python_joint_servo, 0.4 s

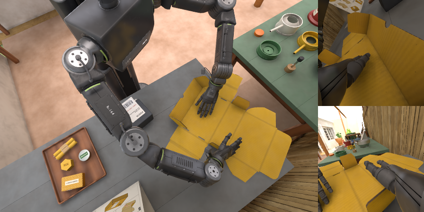R joints 66 24 -82 40 141 -60 -31, 603 -87 50, -46 61 -65, 80 59 -1, 40, tips 58 73 73, 29 123 78, 5 130 85, -19 122 81, -42 103 70. L joints 74 38 -102 98 85 -43 -25, 462 76 -1, 0 14 -99, -14 98 14, 29, tips 47 -87 63, 23 -122 80, 4 -134 79, -15 -123 80, -34 -105 70. Torso joints 708. Base. Camera 489 -330 800, -25 29 -92, 83 55 -6
right.servo_j([1.150, 0.421, -1.432, 0.698, 2.454, -1.049, -0.535])
right.gripper.move(0.040)
right.move_thumb(0.058, 0.073, 0.073)
right.move_index(0.029, 0.123, 0.078)
right.move_middle(0.005, 0.130, 0.085)
right.move_ring(-0.019, 0.122, 0.081)
right.move_little(-0.042, 0.103, 0.070)
left.servo_j([1.291, 0.670, -1.778, 1.712, 1.488, -0.759, -0.437])
left.gripper.move(0.029)
left.move_thumb(0.047, -0.087, 0.063)
left.move_index(0.023, -0.122, 0.080)
left.move_middle(0.004, -0.134, 0.079)
left.move_ring(-0.015, -0.123, 0.080)
left.move_little(-0.034, -0.105, 0.070)
torso.move(0.708)
base.move(0.000, 0.000, 0.000)

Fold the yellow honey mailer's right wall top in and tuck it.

right.servo_j([1.148, 0.409, -1.430, 0.676, 2.450, -1.051, -0.545])
right.move_thumb(0.058, 0.074, 0.073)
right.move_index(0.028, 0.122, 0.079)
right.move_middle(0.005, 0.132, 0.082)
right.move_ring(-0.019, 0.124, 0.078)
right.move_little(-0.042, 0.104, 0.069)
left.servo_j([1.300, 0.630, -1.800, 1.680, 1.473, -0.806, -0.407])
left.gripper.move(0.013)
left.move_index(0.022, -0.117, 0.085)
left.move_middle(0.003, -0.119, 0.095)
left.move_ring(-0.016, -0.118, 0.086)
torso.move(0.707)
